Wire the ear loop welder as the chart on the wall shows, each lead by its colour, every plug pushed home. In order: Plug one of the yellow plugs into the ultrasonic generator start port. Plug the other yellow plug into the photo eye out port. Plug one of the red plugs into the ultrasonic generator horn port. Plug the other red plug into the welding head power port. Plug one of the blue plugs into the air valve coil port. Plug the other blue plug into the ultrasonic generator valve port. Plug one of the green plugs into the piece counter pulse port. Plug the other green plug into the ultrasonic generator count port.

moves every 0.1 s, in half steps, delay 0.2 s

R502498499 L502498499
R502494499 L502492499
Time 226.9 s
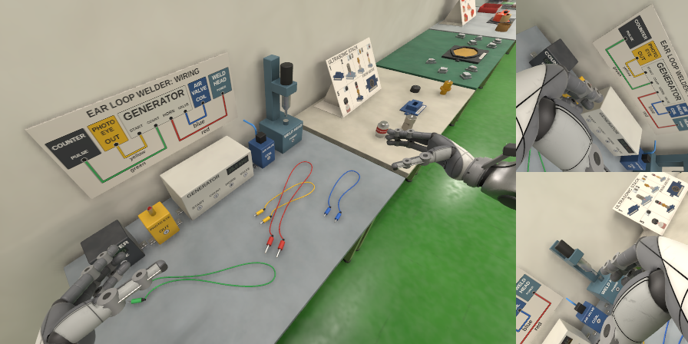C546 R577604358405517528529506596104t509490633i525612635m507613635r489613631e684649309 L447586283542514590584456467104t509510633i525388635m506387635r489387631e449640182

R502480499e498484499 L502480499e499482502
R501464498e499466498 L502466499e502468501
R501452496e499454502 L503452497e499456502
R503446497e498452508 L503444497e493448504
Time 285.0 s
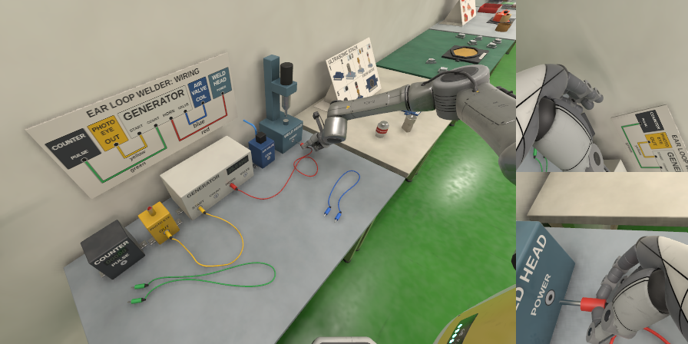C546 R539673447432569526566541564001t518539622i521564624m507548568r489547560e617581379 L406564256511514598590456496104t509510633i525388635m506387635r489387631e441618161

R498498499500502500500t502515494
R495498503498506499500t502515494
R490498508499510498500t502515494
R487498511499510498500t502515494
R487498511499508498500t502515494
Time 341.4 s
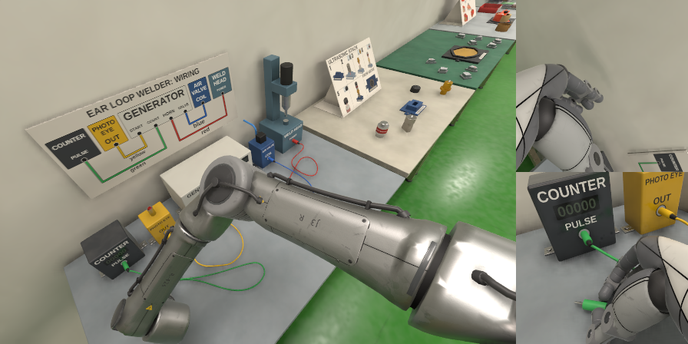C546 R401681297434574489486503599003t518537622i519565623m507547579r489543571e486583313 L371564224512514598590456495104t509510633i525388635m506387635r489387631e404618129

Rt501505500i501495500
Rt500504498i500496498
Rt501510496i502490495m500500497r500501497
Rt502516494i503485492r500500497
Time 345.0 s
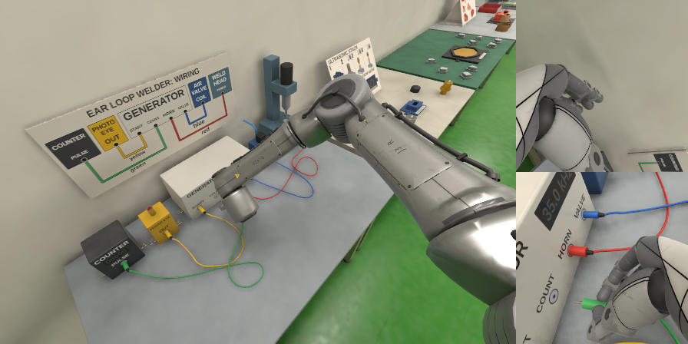C546 R459671370431568525564541565000t518541623i520562624m507549567r489547560e539568347 L371564224512514598590456495104t509510633i525388635m506387635r489387631e404618128

R495502505t502516493
Rt502516493
Rt502516493
Rt502516493
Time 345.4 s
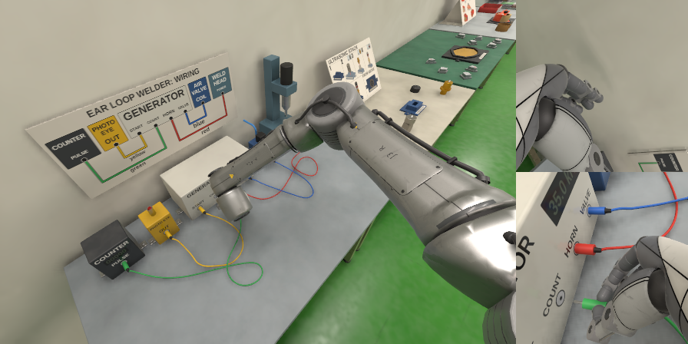C546 R456673373432569526565541564000t518541623i520562623m507549567r489547560e535571346 L371564224512514598590456495104t509510633i525388635m506387635r489387631e404618128

R502498501t502516493
R499498504t502516493
R496498507498502499500t502516493
R493498511t502516493
R491496512t502516493
R490496514t502516493
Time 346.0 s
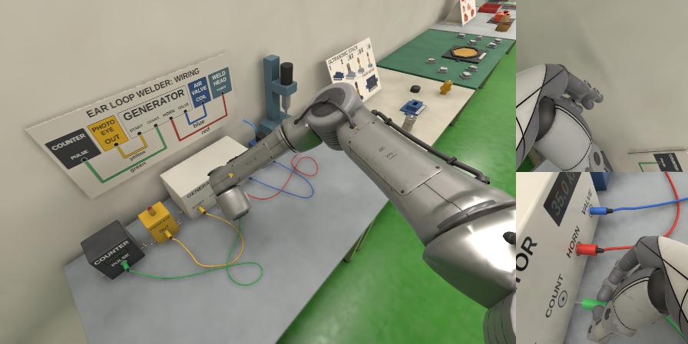C546 R456673374432569526566541563000t518541623i520562623m507549567r489547560e535571346 L371564224512514598590456495104t509510633i525388635m506387635r489387631e404618128

R491498512500500500500t502516493
R494500507t502516493
R497498503t502516493
R499496504t502516493
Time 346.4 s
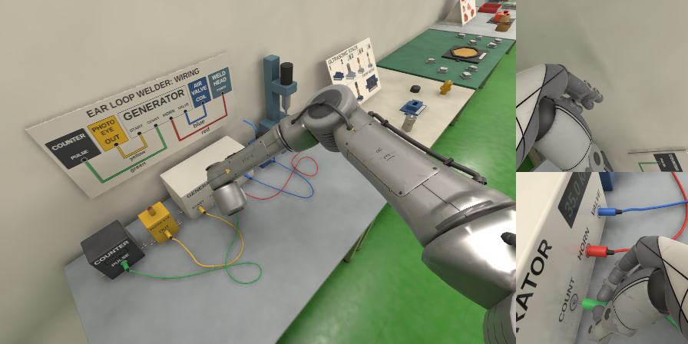C546 R453673376433569526566541563000t518541623i520562624m507549567r489547560e533572345 L371564224512514598590456495104t509510633i525388635m506387635r489387631e404618128

Rt501516493
Rt501515494
Rt501515494
Rt502518492i503483491
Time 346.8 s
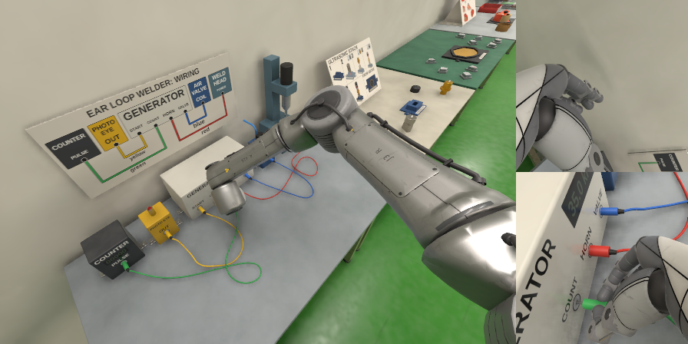C546 R452673377433569526566541563000t518541623i520562623m507549567r489547560e533572345 L371564224512514598590456495104t509510633i525388635m506387635r489387631e404618128

R501500502t503522489i504480488
R501500504t503523489i505479488
Rt503523489
Rt503523489
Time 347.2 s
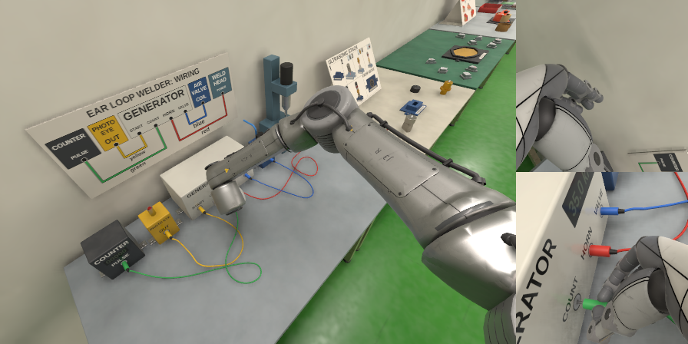C546 R452673377433569526566541563000t518541623i519562623m507549567r489547560e533572345 L371564224512514598590456495104t509510633i525388635m506387635r489387631e404618128

R499500504t503523489
R498500506t503523488
R496498507t502523488
R496498507t502523489
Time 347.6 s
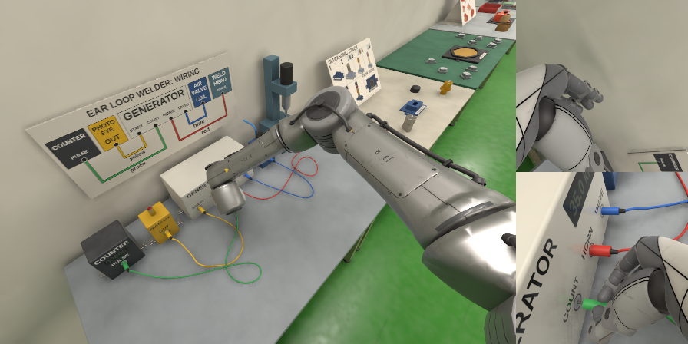C546 R452673377433569526566541563000t518541623i519561624m507549567r489547560e533572345 L371564224512514598590456495104t509510633i525388635m506387635r489387631e404618128

R493498511t502523489
R490498514t502523489
R490498514t502523489
R491500512t502523489
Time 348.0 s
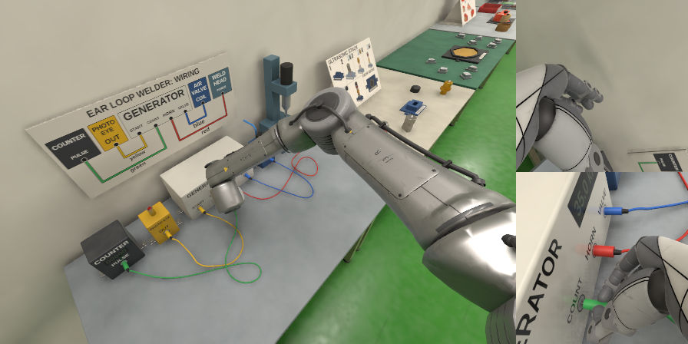C546 R451673378433569526566541563000t518541623i519561624m507549567r489547560e532573345 L371564223512514598590456495104t509510633i525388635m506387635r489387631e404618128

Rt502523489
Rt502523489
Rt502523489
Rt502523489
Rt501518492i503484491
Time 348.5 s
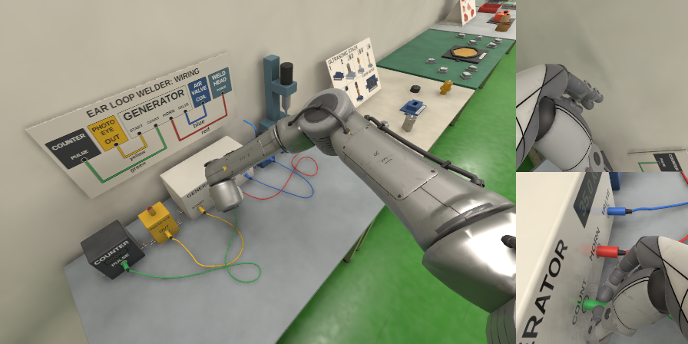C546 R450673379433569526566541563000t518540623i519561623m507549567r489547560e531573344 L371564223512514598590456495104t509510633i525388635m506387635r489387631e404618128

R499498504t500506498i501494498
R501498502t500499500i499500500
Ri497501500
R504500499t500499500
R505498495t500499500i499502500
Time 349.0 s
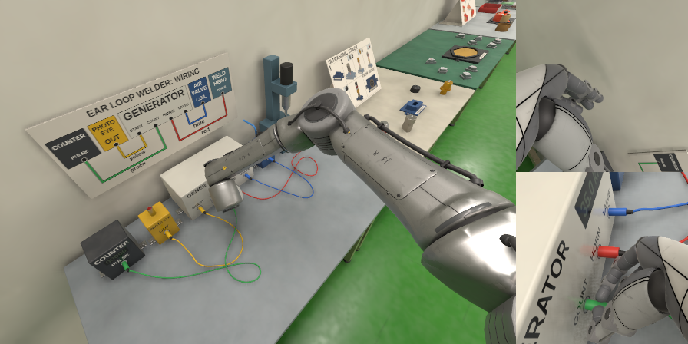C546 R450673379433569526566541563000t518539623i520561624m507549567r489547560e531573345 L370564224512514598590456495104t509510633i525388635m506387635r489387631e404618128

R506494493t500497500i499504500
R508488492t499492499i498508499m500499504r500499503
R513480489t500498500i500502500m500498507r500499505e506482502
R521470483t500498500i500502500m500498508r500499506e511472505 Le499500504
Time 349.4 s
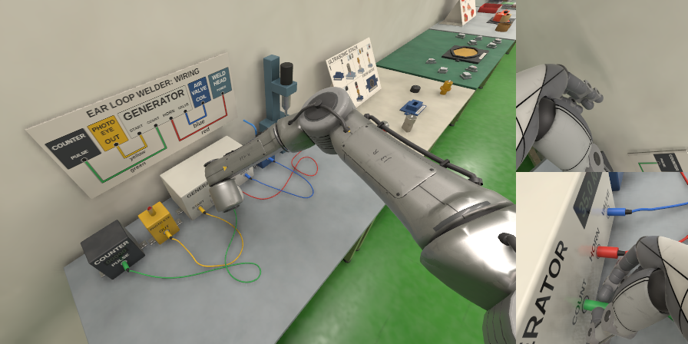C546 R451672378433569526566541563004t517537623i519565624m507549568r489547560e532572345 L371564224512514598590456495104t509510633i525388635m506387635r489387631e404618128

R527460474t499496500i499504500m500500507r500499506
R534452465500498500500t499492500i499508500m500500505r500499505
R539438461499494502500t498490500i498510500r500498504
R547436454501490502500t499489500i499510500m500500502
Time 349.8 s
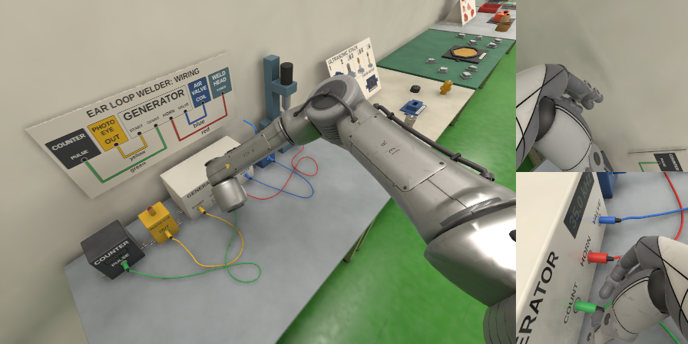C546 R455667375433569526566541563009t517533622i518569623m507547576r489545567e536567346 L371564224512514598590456495104t509510633i525388635m506387635r489387631e404619128

R550432449503486503500t498489502i499510503
R553428448503482505500t497486506i499509506
R555430448503480505500t497487508i500507507e575446497
R549436453505482505500t498494505i500505505e564452494
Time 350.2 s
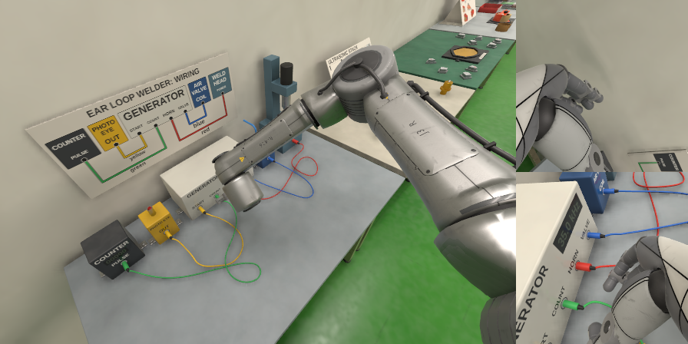C546 R464652365430567523561541568029t515520623i516582624m507547580r489543571e548555348 L371564224512514598590456495104t509510633i525388635m506387635r489387631e404618128

R542446459503484505500
R530460471501488504500t500499500
R520476480501494502500t500499500
R511488490t500501500
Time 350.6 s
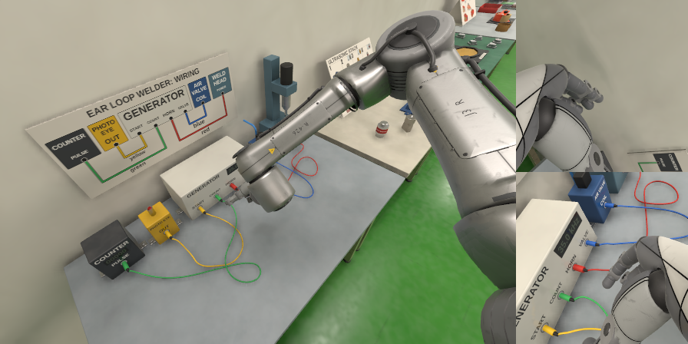C546 R475637354424564514549541577043t512510631i516591632m507547580r489543571e565544346 L371564224512513598590456495104t509510633i525388635m506387635r489387631e404618128

R503496497500498500500
hold
hold
hold
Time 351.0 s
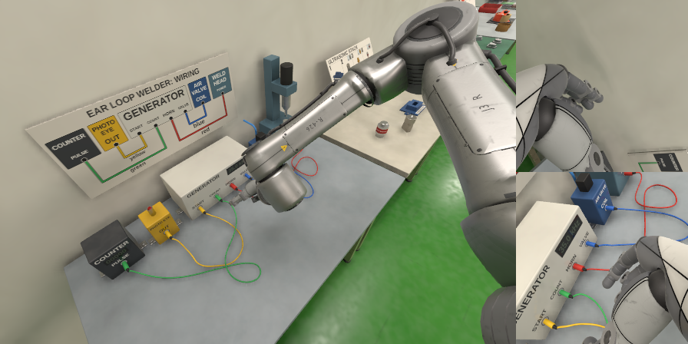C546 R477635352424563513547541578042t512510631i516591632m507547580r489543571e567543346 L371564224512514598590456495104t509510633i525388635m506387635r489387631e404618128

hold
hold
hold
hold
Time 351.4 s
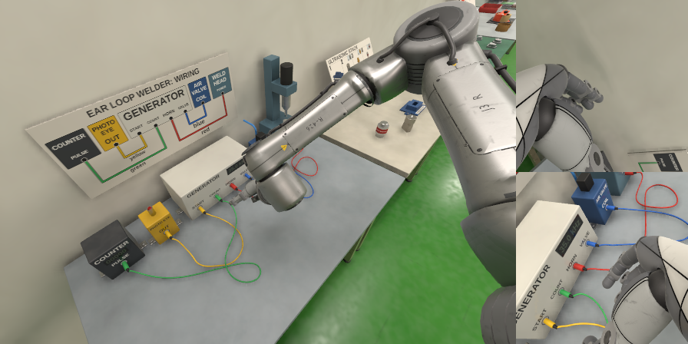C546 R477635352424563513547541578042t512510631i516591632m507547580r489543571e567543346 L371564224512514598590456495104t509510633i525388635m506387635r489387631e404618128

hold
hold
hold
hold
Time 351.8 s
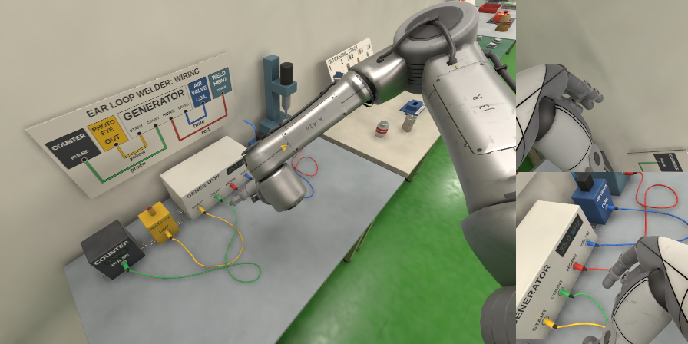C546 R477635352424563513547541578042t512510631i516591632m507547580r489543571e567543346 L371564224512514598590456495104t509510633i525388635m506387635r489387631e404618128

done
